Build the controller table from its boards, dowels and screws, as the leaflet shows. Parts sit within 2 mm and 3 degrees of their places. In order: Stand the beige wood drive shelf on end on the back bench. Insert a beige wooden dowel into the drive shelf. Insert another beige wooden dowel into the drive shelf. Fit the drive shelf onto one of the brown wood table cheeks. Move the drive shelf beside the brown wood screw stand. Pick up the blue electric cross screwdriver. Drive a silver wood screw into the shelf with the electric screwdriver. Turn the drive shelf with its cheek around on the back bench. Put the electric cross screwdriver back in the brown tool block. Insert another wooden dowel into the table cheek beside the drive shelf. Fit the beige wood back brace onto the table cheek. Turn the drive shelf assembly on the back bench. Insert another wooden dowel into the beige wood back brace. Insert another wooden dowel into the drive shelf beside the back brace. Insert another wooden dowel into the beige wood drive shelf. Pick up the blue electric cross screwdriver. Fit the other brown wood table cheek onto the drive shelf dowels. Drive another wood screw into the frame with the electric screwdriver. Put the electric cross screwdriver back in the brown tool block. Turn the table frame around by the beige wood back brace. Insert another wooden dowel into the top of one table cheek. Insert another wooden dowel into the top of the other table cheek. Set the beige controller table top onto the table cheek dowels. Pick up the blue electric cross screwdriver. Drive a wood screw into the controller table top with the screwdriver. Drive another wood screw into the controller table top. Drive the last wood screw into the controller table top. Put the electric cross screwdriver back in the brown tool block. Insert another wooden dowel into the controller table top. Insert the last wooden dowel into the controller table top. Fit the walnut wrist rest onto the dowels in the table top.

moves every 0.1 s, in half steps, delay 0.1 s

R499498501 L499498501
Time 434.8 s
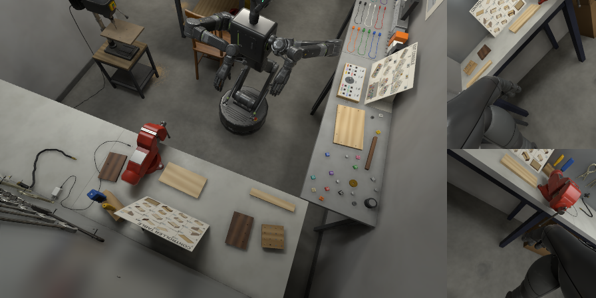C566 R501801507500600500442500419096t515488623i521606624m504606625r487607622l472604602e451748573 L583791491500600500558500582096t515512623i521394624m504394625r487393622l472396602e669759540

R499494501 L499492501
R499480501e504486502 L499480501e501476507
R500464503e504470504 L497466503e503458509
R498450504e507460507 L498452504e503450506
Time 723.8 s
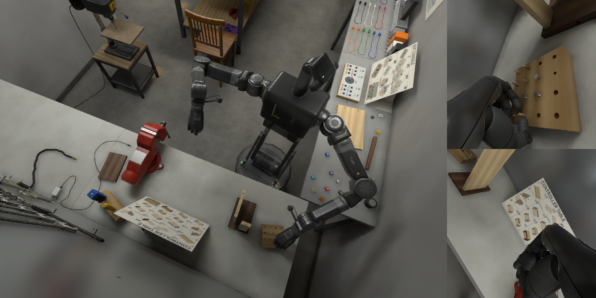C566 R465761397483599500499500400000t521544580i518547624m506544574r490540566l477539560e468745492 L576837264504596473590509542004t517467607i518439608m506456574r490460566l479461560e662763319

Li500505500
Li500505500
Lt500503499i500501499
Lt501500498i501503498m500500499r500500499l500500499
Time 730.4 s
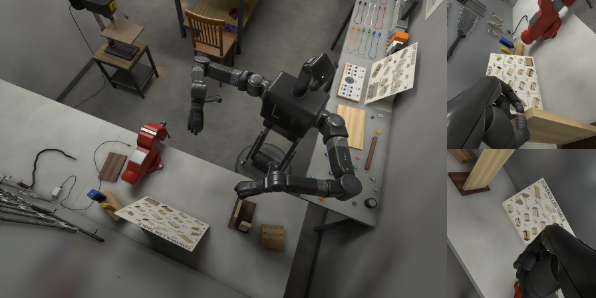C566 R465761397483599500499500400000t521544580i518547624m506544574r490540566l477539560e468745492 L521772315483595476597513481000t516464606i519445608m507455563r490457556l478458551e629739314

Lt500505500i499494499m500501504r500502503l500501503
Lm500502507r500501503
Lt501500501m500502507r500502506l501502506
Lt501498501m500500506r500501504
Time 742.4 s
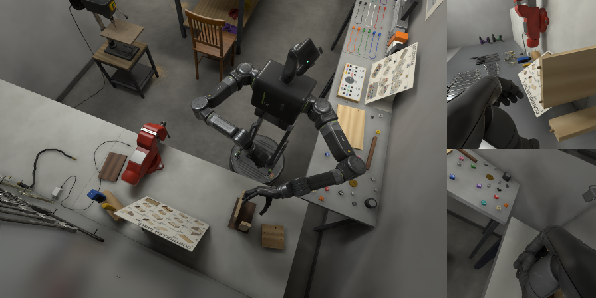C566 R544782362504600501585497447000t521544580i518547624m506544574r490540566l477539560e467752427 L530757299448554434580504440072t515497624i521410625m504410625r488409621l473408608e643748341

B507450509
B508446509
B509443510
B510441511
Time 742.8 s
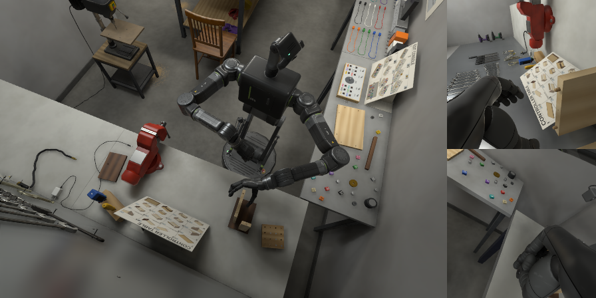C566 R527781372504600501586497450000t521544580i518547624m506544574r490540566l477539560e448752434 L514756308449553432582504442072t515497624i521410625m504410625r488409621l473408608e626748352

B510438511
B510436512
B510435512
B511432512
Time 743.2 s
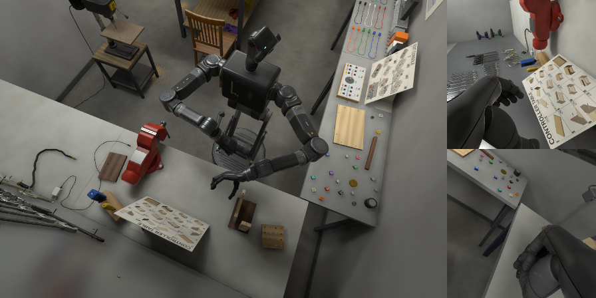C566 R504781381504600501588497453000t521544580i518547624m506544574r490540566l477539560e424752440 L494756316452554431583504445072t515497624i521410625m504410625r488409621l473408608e605748365

B511430512
B512429513
B512428514
B512428513
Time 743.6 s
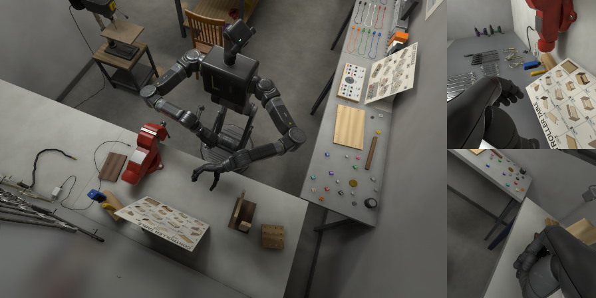C566 R480781391504600501590497456000t521544580i518547624m506544574r490540566l477539560e397752447 L472756326455553429586504448072t515497624i521410625m504410625r488409621l473408608e580748379

B512426513
B512427513
B512427514
B512426514
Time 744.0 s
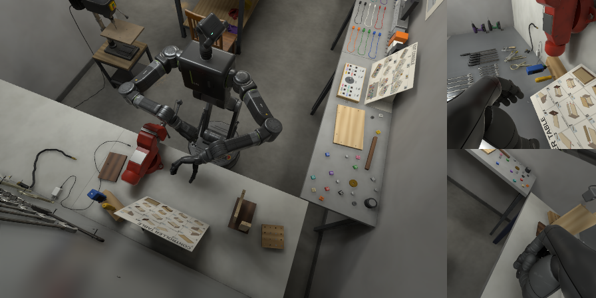C566 R452781400504600502591497460000t521544580i518547624m506544574r490540566l477539560e368752453 L447756335457553427588504452072t515497624i521410625m504410625r488409621l473408608e554748392

B511428513
B511429512
B512428513
B511431513
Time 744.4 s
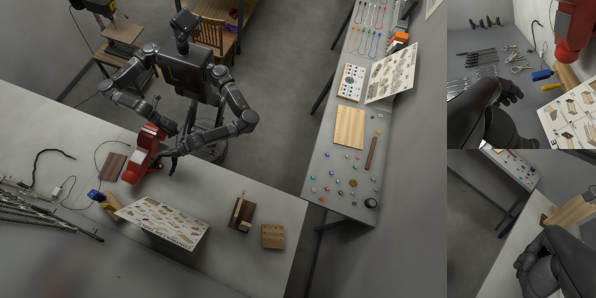C566 R425781408504600502593497463000t521544580i518547624m506544574r490540566l477539560e338752458 L423756343461553425589504456072t515497624i521410625m504410625r488409621l473408608e526748405

B511431513
B511433512
B510436511
B510437511
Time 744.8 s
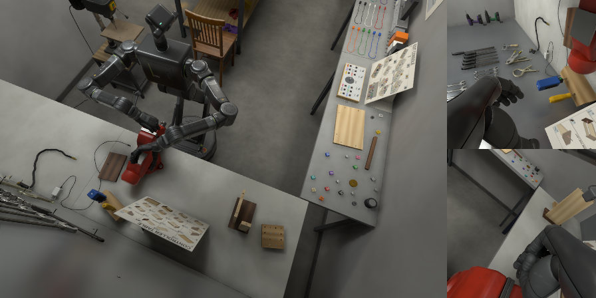C566 R399781415504600502594497467000t521544580i518547624m506544574r490540566l477539560e311752461 L399756350463553424591504459072t515497624i521410625m504410625r488409621l473408608e501748415

B510440511
B509442511
B508446510
B508448510
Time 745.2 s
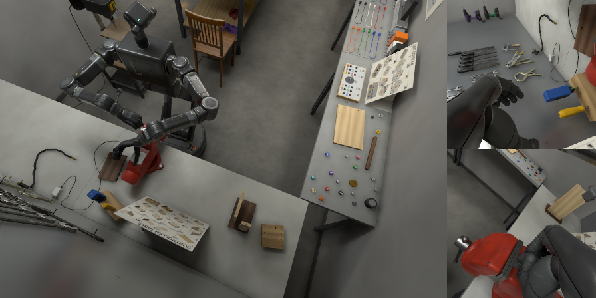C566 R376781420504600502595497470000t521544580i518547624m506544574r490540566l477539560e286752463 L378756355466554423592504462072t515497624i521410625m504410625r488409621l473408608e478748424

B508452509
B507454508
B507458507
B506462507
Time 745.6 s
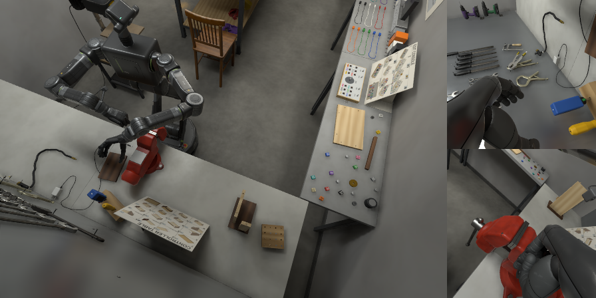C566 R357781424504600502596497473000t521544580i518547624m506544574r490540566l477539560e266752464 L361756359468553422593504465072t515497624i521410625m504410625r488409621l473408608e458748430

B505466506
B505470506
B504473505
B503477504
